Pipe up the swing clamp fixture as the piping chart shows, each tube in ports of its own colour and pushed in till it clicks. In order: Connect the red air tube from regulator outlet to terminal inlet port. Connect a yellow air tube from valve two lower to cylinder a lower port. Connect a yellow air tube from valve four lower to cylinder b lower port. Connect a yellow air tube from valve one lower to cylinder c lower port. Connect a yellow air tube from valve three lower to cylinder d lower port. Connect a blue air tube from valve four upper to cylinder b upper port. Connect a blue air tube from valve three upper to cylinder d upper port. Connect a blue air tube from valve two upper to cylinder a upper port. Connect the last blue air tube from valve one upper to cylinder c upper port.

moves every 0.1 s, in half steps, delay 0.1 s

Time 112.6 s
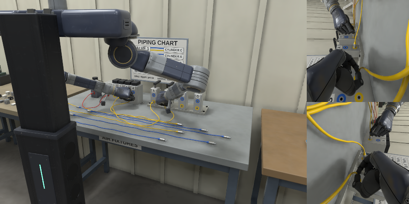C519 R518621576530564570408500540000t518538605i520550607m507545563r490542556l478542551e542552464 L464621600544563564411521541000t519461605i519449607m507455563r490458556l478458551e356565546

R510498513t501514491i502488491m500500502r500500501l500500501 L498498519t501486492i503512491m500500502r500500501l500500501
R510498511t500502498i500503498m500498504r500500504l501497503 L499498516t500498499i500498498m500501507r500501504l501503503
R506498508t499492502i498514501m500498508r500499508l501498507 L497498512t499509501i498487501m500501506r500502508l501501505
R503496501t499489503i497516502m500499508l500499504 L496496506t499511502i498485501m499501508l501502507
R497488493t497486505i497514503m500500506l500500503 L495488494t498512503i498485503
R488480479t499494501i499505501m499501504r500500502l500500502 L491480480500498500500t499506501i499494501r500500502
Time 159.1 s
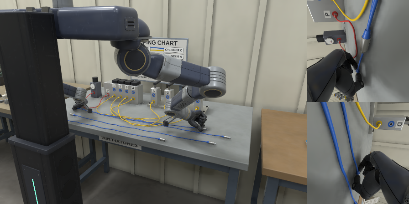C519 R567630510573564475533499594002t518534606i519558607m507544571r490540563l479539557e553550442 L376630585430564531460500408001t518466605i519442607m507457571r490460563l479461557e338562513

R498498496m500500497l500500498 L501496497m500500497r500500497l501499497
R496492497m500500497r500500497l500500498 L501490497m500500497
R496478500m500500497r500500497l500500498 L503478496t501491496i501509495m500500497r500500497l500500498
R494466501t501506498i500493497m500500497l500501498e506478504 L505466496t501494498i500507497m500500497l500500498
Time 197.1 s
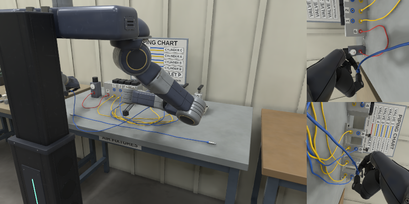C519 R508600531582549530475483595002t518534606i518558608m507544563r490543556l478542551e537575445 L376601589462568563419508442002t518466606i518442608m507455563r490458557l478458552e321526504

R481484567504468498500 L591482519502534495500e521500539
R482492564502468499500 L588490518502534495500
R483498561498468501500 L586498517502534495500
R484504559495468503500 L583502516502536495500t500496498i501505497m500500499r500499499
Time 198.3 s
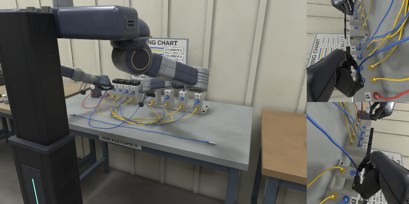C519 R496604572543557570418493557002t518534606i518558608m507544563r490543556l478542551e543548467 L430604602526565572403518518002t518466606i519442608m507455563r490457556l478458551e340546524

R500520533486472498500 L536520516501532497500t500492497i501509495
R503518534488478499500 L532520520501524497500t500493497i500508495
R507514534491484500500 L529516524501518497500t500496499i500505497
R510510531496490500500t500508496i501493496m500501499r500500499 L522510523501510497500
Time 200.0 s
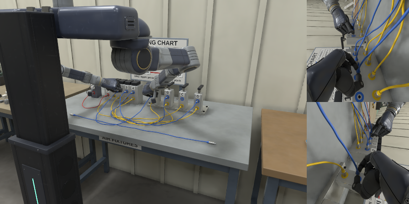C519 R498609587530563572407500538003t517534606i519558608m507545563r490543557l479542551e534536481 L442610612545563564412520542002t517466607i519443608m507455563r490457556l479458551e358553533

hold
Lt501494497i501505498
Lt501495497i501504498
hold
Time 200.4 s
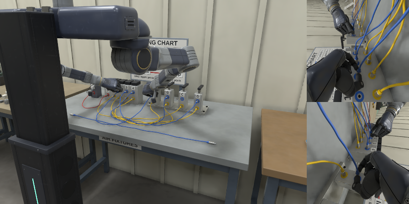C519 R498609588530563572407500538003t517534606i519558608m507545563r490543557l479542551e534536481 L443610613545563564412520542002t518466607i519443608m507455563r490457556l479458551e359553533

Lt500495498
hold
R501500497t501506497i501494496m500499501 Lt501493497i501506497m500500501r500500501
R502500499t501509496i502491495 L500498500t501490495i501509496
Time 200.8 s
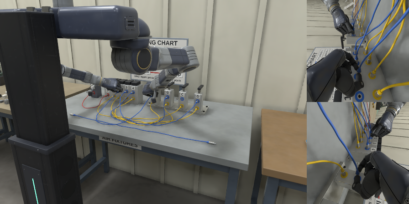C519 R498609588530562572407500538002t517534606i519558608m507545563r490543557l479542551e534536481 L443610613545563564412520542002t518466607i519443607m507455563r490457556l479458551e359553533

R504500500m500500499 L501498502i501509495r500500499
R506500504t501510496i502490495 L503498505t501488494i501510495m500500499r500500499
R507500506t501511495i501490494r500500499 L504500509t501486492i502512493
R511500508t502513493i501488493 L505500511t501484491i503514492
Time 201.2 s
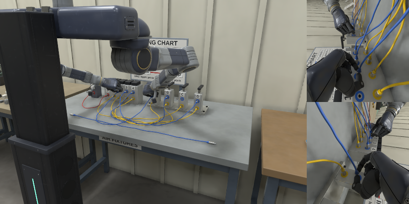C519 R499610588529562572407500538002t518534606i521557608m507545563r490543557l479542551e533536481 L443610614545563564412520542002t518466606i519443608m507455563r490457556l479458551e360553534

R511498508t502516491i501486491l500500499 L504500509t502482490i502516490l500500499
R510498506t502518490i503485490 Lt502481488i499518487
Rt500509496i502492496 L503496505t501490495i501510494
R508498503t499500500i501500500l500500501 Lt499500500i504501500l500500501
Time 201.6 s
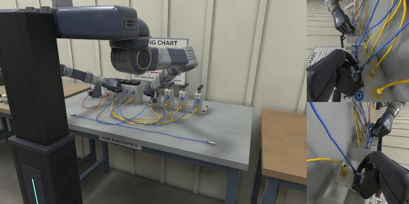C519 R499610589529563572407500537002t519534606i519557607m507545563r490543556l478541551e533536482 L443610614545563564412521542001t518465606i519443608m507455563r490457556l478458551e361553534

R505498502t499498500i500502500 L502498504t500502500i504499500
R502500499t500496501i499503500 L502498499t500504501i503497500
R497500495t500497500i499505500m500499502r500499502l500500501 L500498491t500504500i501496500
R495496489t500499500m500499506r500497503l501498503 L497496488t500501500i499495500m500501505r500502503l500500501
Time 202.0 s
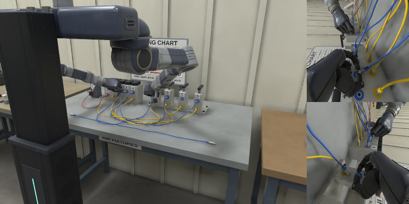C519 R500610590530563572407500538005t518532607i519559607m507545563r490543556l478542551e533536482 L444610615545563564412520542004t518468607i523441608m507455563r490457556l478458551e361553534

R491496480498502501500t499498500i499504501r500498506l500499503 L491498480500498500500t499501500i497495500m500501506r500503504l501503503
R488500466496504502500m500500506r500499504l501499505 L482502467498496501500t499501500i496497500m500500507r500502506l501501503
R491504467496506502500t500499500m499500506 L482504467m499500506l501502504
R496502482r500500502l500500503 Li498500500m499500505l500500505
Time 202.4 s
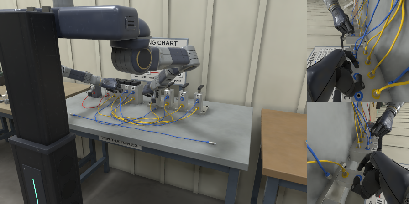C519 R498610585531564570408500540009t517530607i518564608m507544570r490540562l479540556e536535480 L441610610543563564411521540008t517469607i519436608m507456570r490460561l479460555e354553531

Rr500500502l500500502 Lm500500503r500500502
Rm500500501r500500502 Lr500500502l500500502
Rr500500502 L501498497m500500501r500500502l501500501
R500498496m500500501r500500502l500499501 Lr500500502
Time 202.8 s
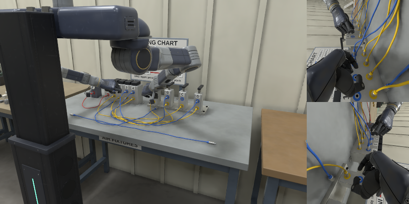C519 R498611584531564570409500541009t518530607i518564608m506544573r490540564l478540559e536535479 L440611610543563564411521540008t517470606i518436608m506456574r490460564l478461559e354553531

hold
hold
hold
hold
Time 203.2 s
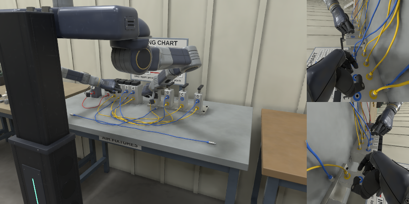C519 R498610584531564570409500541009t518530607i518564608m506543574r490540566l478539560e536535479 L440611609543563564411521540008t517470606i518436608m506457574r490460566l479461559e354553531

hold
hold
hold
hold
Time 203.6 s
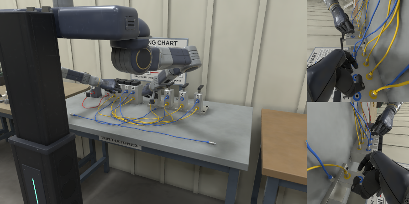C519 R498611584531564570409500541009t518530607i518564608m506543574r490540566l478539560e536535479 L440611610544563564411521540008t517470606i518436608m506457574r490460566l479461559e354553531

hold
hold
R494500492t500503500i501496500 L501498488t500497500i500504500
R488500488t500505500i501494500 L502498481t500495500i500505500
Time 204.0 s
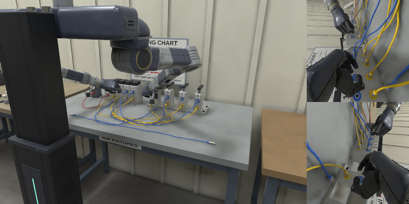C519 R498611584531564570409500541009t518530607i518564608m506543574r490540566l478539560e536535479 L440611609544563564411521540008t517470606i518436608m506457574r490460566l479461559e354553531

L502498486i500505500
Ri500494500 Li500506500
R499500498i500494500 Li500506500
R500500500t500501500i501494500 L502498499t500499500i501506500
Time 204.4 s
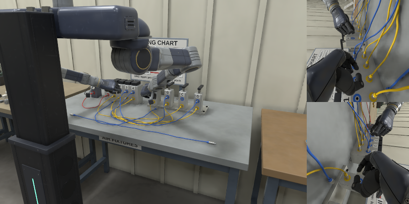C519 R496611583531564570409500541000t518535607i518557609m506543574r490540566l478539560e536536479 L440611607543563564411520540000t517465607i518443609m506457574r490460566l479461559e353553530

R504498503t500502500i501495499 L504496503t500498500i501505499
R505496506t500503500 L503496507t500497500
R505494506t500504500 L504496509t500497500
R507494506t500504500 L503494507t500496500
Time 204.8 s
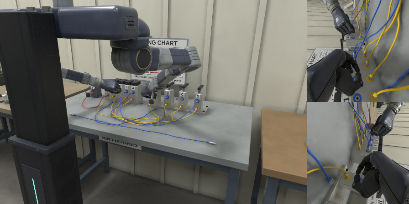C519 R497611584531564570409500541000t518537607i519552608m506543574r490540566l478539560e535535480 L441610609543563564411521540000t517463607i519448608m506457574r490460566l479461559e354553531

R507496506t500505500 L503494507t500495500
R507496506t500502498i500497498 L503496507t500500499
R507496506t500502498m500500498r500500498l501501498 L503498505t500498498i500503498m500500499r500500499l500500499
R506498504m500500497r500500497 L503498505t501498498m500500497r500500497l500500498
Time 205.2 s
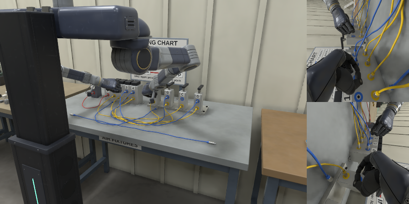C519 R498610586531564570409500541000t517540607i519552608m506543574r490540566l478539559e534534481 L441610611543563564411521540000t517461607i519448608m506457574r490460566l479461559e356553532

R504498503m500500497l501500497 L504496503t501494497i501506497l500500497
R501498502m500500497r500501498l500500498 L504496500t501498499i501503499m500500497r500500497
R501496502m500500497r500501498l500500498 L503496501m500500497r500500497l500500498
R503496501 Li500502499m500500497r500499498l500499498
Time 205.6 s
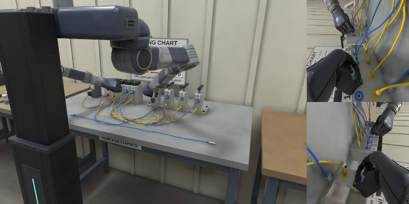C519 R499610587531564570409500541000t517540606i519551607m506544570r490541562l479540556e534534482 L442610612544563564411521540000t517460606i520449608m506457571r490460562l479461556e357552533

R504498498
L501498497t500498499
Li500501499
hold
Ri500498499
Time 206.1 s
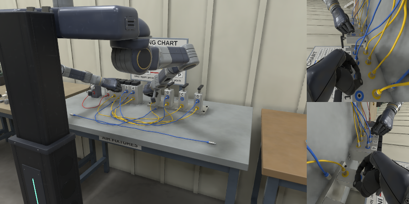C519 R499610587531564570409500541000t517540606i519551607m506544569r490541561l479540555e534534482 L442610613544563564411521540000t517461606i519449607m506456568r490459561l478460555e358552533

R500498496t500499499i500502500m500500501r499500501l500500501 L498498496t500501500i500498500m500500501r500500501l501501501
R499496494t500494500i499509500m500500502r500500502l500500502 L497496495t500506501i499491501m500501503r500500502l500500502
R498496492t500490500i498513500m500501504r500498503l500499504 L498496492t500510500i498487500m500500505r499500504l500500503
R498498492t500491502r500499503 L498496492t500509501m500500505
R498498492t500495500m500500502l500500502 L497498493t500505500m500500502r500500502l500500502
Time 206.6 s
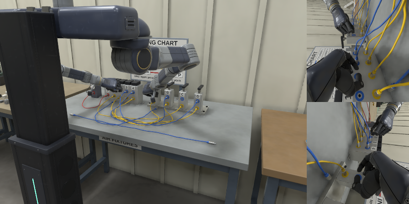C519 R499609586531564570409500541008t517531607i518563607m506544572r490540564l479539559e534534481 L442609612544563564411521540007t517469607i518437608m506457573r490459564l478460558e356552532

R499498489m500500502r500500502 L496500491m500500501r500500502
R498502486r500500501 L494504487l500501501
R494508483m500500501 L492506484
L494504487l501501501
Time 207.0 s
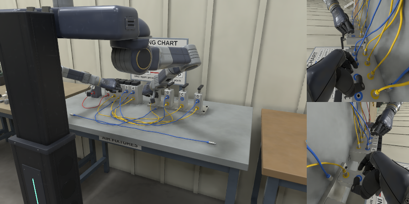C519 R498610584531564570409500541010t517530606i518565608m506544574r490540566l478539560e536535479 L440610610544563564411521540009t517471607i518435608m506457574r490459566l478461559e354553531

R497500495
L501498497
hold
Rt500498500i500502500 Lt500502500i500498500
hold
R500498496 Lt500501500
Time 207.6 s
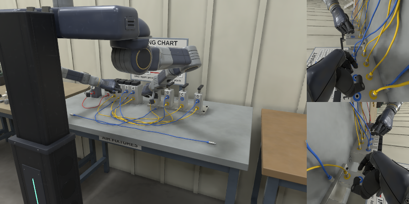C519 R498610584531564570409500541012t517528606i518566608m506544574r490540566l478539560e536535479 L440611609544563564411521540012t517472607i518434608m506457574r490459566l479461560e354553531

L498498496
R499496494 L497496495
R500490491 L496490491i500501500
R500482487i500499500 L494482487
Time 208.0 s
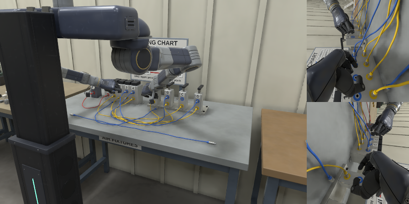C519 R497610583531564570409500541013t517528606i518567608m506544574r490540566l478539560e537534479 L439610609543563564411521540012t517472607i518434608m506457574r490459566l479461560e353553530

R500472476 L486470480
R501462464 L475462474
R503456450 L462456467
R505456436 L452454461
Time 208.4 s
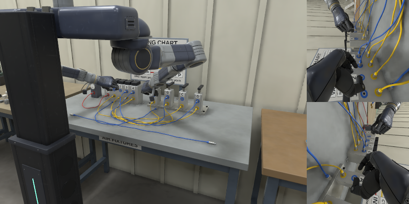C519 R497602576531564570409500541012t517528606i518566608m506544574r490540566l478539560e542528474 L434603604543563564411520540011t517472607i518434608m506457574r490459566l479461560e344547527

R509456427 L442454457
R512458423 L437458457500500500500
R512464428 L443464459
R510472438 L452470465
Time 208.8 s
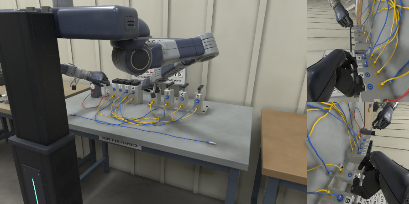C519 R499593560531564570409500541012t517528606i518566608m506544574r490540566l478539560e550521461 L421594595543563565411520540011t517472607i518434608m506457574r490459566l479461560e331541517

R508480456 L466478474
R505486473 L479486483
R503494488 L489494492
hold
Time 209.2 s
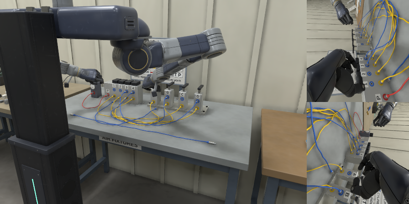C519 R501590554531564570409500541012t517528606i518566608m506544574r490540566l478539560e552518456 L415590591543563564411520540011t517472607i518434608m506457574r490459566l479461560e327538512

R499500498
hold
R498500496t500503500i500498500 L503500496t500496500i500504500
R496512500i500498499 L507514497502500504500t500498499i500502499l500500499
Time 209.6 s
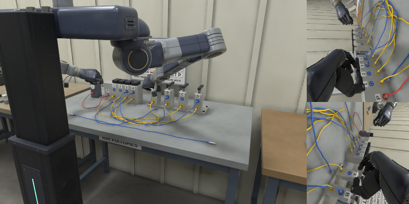C519 R500590554531564570409500541012t517528606i518565608m506544574r490540566l478539560e552518456 L415591591543563564411521540010t517471607i518435608m506457574r490459566l479461560e327538512

R493530503i500498500 L513532494503500507500t500497500i500503500l500500499
R487550506t500502499i500497499 L521552492505500511500t500499499i500502499
R482562509t500500501i500499500 L528568489507500514500t501495498i501505498m500500498r500500497l500499498
R480568509t500502499i500497499r500501499l501500499 L530574488508498516500t500501500i500501500m500499500r500501500l500500501
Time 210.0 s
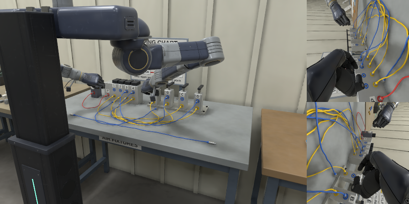C519 R498601555531565570409500541007t517531606i518563607m506544574r490540566l478539560e551530458 L419602590538564566409512541005t518468605i518439607m506457573r490459565l478461559e330542515

R480568509t500499501i500501501r500501500l501500500 L530572488507498514500t500497499i500504499m500500499r500500499l501500500
R483562506t500499500 L525568488506500513500t500501501i500500501m500500501r500500501l501500501
R487556504r500500501 L520562491505500511500i500498501m500500501r500500501
R493546503 L513552496503500507500l500500501
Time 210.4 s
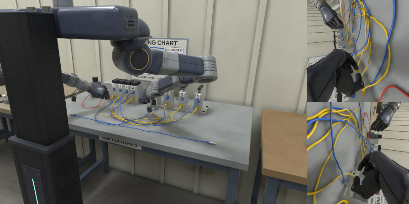C519 R494615558531564570409500541008t517531606i518564608m506544574r490540566l479539560e548545460 L425617589532564570409501541004t518467606i518440607m506457573r490460566l479461559e335548518

R499536503 L506542499
R501532502 L502534499
R500530500 L498530501
R500524500 L495522503
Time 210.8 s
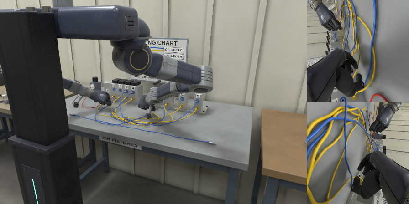C519 R494623558531564570409500541008t517530606i518564608m506544574r490540566l479539560e545553459 L425626589531564570409500540005t518468606i518438608m506457574r490460566l479461560e338555518

R502520499 L491514504
R501516497 L488506503
R501512497 L488502503
L492502502
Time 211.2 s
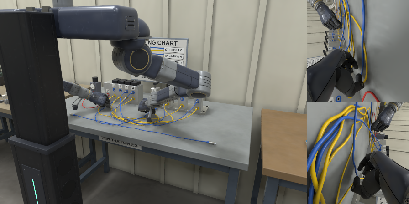C519 R494627559531564570409500541008t517530606i518564608m506544574r490540566l479539560e544557458 L423628590531564570409500541005t518468606i518438608m506457574r490460566l479461560e338557517

L496506500
L499506498
R501500497 L501504497
L501502497
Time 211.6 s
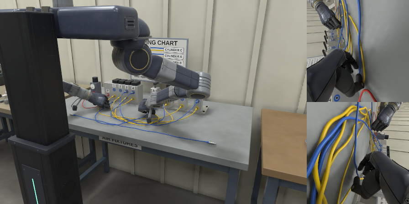C519 R494627559531564570409500541008t517530606i518564608m506544574r490540566l479539560e544557458 L423630591531564570409500541005t517468606i518438608m506457574r490460566l479461560e339558517

hold
Rt500504500i500496500 Lt500496500i500504500
Rt500505500i500495500 Li500505500
Ri500495500
Ri501495500 Lt500498500i500505500
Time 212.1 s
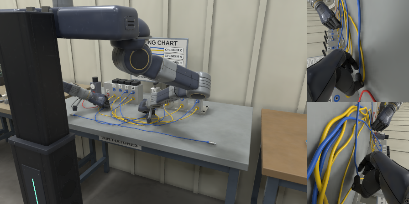C519 R494627559531564570409500541002t517535606i518559608m506544574r490540566l479539560e544557458 L423630590531564570409500541000t517464606i518441608m506457574r490460566l479461560e339558517

Rt500501500i501495500 Li501505500
Rt500501500i501494500 Lt500499500i501505500
Rt500502500i500495499 Lt500498500i501505500
Rt500503500i500495499 Lt500498501i500505500
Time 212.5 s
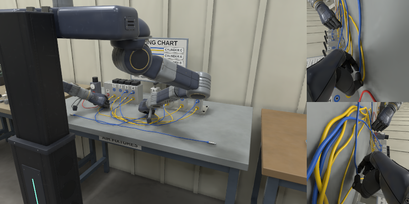C519 R494627558531564570409500541000t517536606i519553608m506544574r490540566l479539560e544557458 L423629590531564570409500541000t517462606i519446608m506457574r490460566l479461560e339558517

Rt500503500i501495499 Lt500497500i500505499
Rt500504500i501495498 Lt500496500i500504499
Rt500505500 Lt500496500i501504499
Rt500503498 Lt500498500
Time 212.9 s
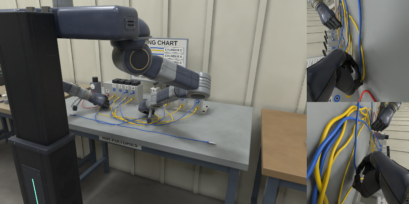C519 R494627558531564570409500541000t517538607i519552609m506544574r490540566l479539560e544557458 L423629590531564570409500541000t517460607i519448608m506457574r490460566l479461560e339558517

Rt501506496i501493495m500500498r500500497l500500498 Lt501497498i501504498r500500499l500500499
Rt501510493i502489492m500500497 L498504501t501493495i501508495m500500497r500500497l500500497
R500498500m500500497r500500497l501500497 Lt502490493i502510493l501500497
R500494500m500500497r500500497 L497498499m500500497r500500497
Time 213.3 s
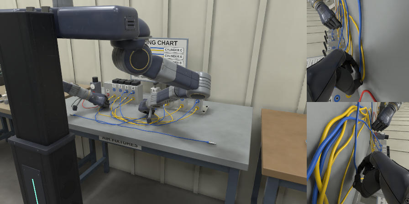C519 R494627559531564570409500541000t518538606i519552608m506544571r490540563l479539557e544557458 L423629590531564570409500541000t517460607i519449608m507456572r490460564l479461557e339558517

R499490498m500500497r500500497l501500497 L499492498m500500497r500500497l501499498
R498482496m500500497r500500497 L503482496m500500497l501500498
R500476496m500500497r500500497l500500498 L505474491t501493496i501507496m500500497r500500497l500500498
R501472497m500500497r500500497l500500498e509466514 L505468487t501495497i501505497m500500497r500500497l500500498
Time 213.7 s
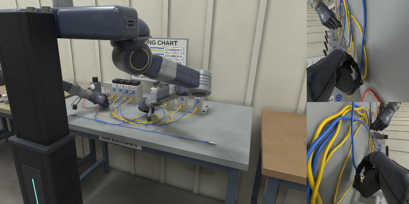C519 R494624559531564570409500541000t518538606i520552608m506544567r491540560l479539554e545554458 L423626590531564570409500540000t517461607i519449608m507456568r490460561l479460555e337555517

R501468497m500500497l500500498 L507468486m500500497l500500498
R499474498m500500497r499501498l500501498 L506472488m500500497r500499498l500499498
R499482498 L503478492m500499498
R499490498m500501498 L502488495m500499498l500499499
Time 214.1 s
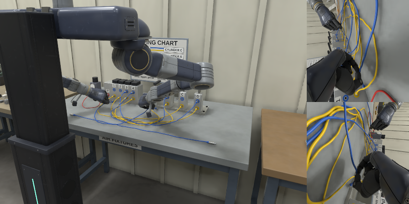C519 R494618559531564570409500541000t518538606i520552608m506544564r490541557l479540552e547548460 L424621588531564570409500540000t517461607i519449608m507456564r490459558l478460552e335550518

Rr500502499l500501499 Lr500499499l500499499
hold
Rl500501499 Lr500499499
R501498497r500501499 Lr499498499
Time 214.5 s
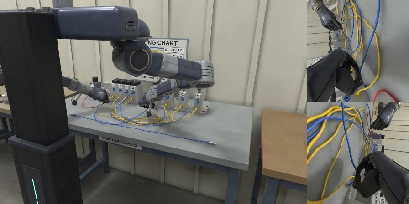C519 R494618559531564570409500541000t518538606i520552608m506545563r490542556l478541551e547547461 L424620588531564570409500540000t517461607i519449608m507455563r490459557l478459552e335550518

R501494497 L500494496
R501488497 L500488496502498499500
R499480498 L497478495
R499474498 L498470490500496500500
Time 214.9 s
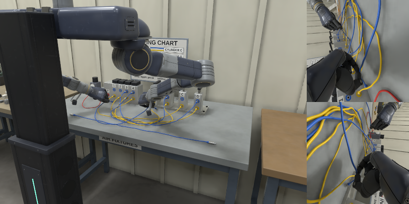C519 R494616559531564570409500541000t518538606i520552608m506545563r490543556l478542551e547545461 L424618587531564571408500540000t517461607i519449608m507455563r489457556l478459551e334548517

R501466497 L497464488500494500500
R502458499 L498456487500492500500
R500452500 L497448488500488500500
R498448501 L491444486500484500500
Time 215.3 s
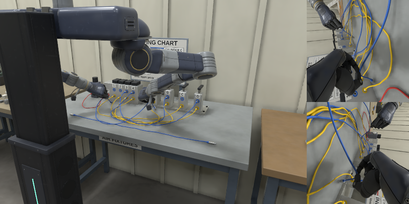C519 R494607559531564570409500541000t518538606i520552608m506545563r490543556l478542551e549536463 L423609585526564572406500533000t517461607i519449608m507455563r489457556l478459551e331539517

R501446502 L490442487500480500500
R499448503 L490442487500478500500
R498452505 L486448489500474500500
R496458506 L478454491502470499500
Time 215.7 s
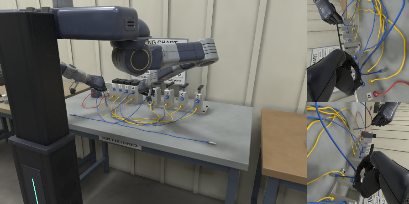C519 R493596560531564570409500541000t518538606i520552608m506545563r490543556l478542551e548524464 L420597583513564575401500517000t517461607i519449608m507455563r489457556l478459551e330522517

R495466509 L472462491502470499500
R492472511 L463468491501468502500
R489478514 L455478493501466502500
R487486515 L451486495500466500500
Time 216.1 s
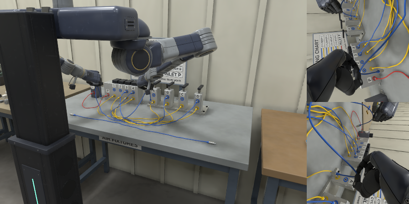C519 R492590563531564570409500541000t518538606i520552608m506545563r490543556l478542551e546516467 L411590582494564577400500492000t517461607i519449608m507455563r489457556l478459551e330510515

R486494518 L445492495500466500500e493486486
R484498518 L442496494500466500500e490498485
R482498518 L440498495500464500500e492498488
R484498517 L441500497501464502500
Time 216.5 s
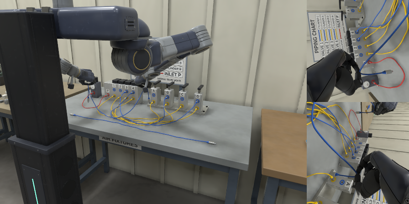C519 R488589567531564570409500541000t518538606i520552608m506545563r490543556l478542551e542515472 L397589581474564572406500466000t517461607i519449608m507455563r489457556l478459551e328508511

R485500516 L439500498501466502500
R485500516 L442500499500468500500
R487502515 L443500501500468500500
R486502513 L444502503501468502500
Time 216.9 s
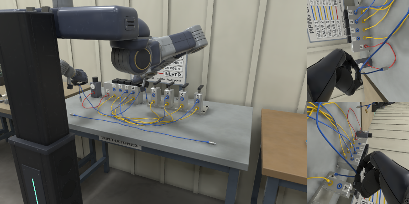C519 R485589572531564570409500541000t518538606i520552608m506545563r490543556l478542551e539516476 L383590581457564563417500444000t517461607i519449608m507455563r489457556l478459551e326508509

R488502512 L444502503501470502500e504498503
R488504512 L444502504500470500500
R490506511 L445504506500470500500
R489506510 L447504505500472500500
